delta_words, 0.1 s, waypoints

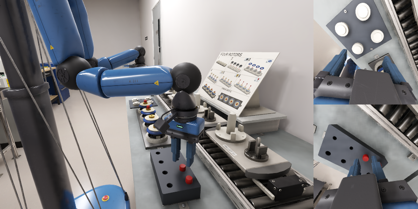R 65 290 396, 0 100 0, 84 0 -55, 31. L -110 232 1115, 0 100 0, 84 0 -55, 94. Base. Camera 322, -1 31 95, 100 3 0

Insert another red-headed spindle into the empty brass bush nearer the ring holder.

R down 18 tipaway 0 L right 0 tipaway 0 B501500500
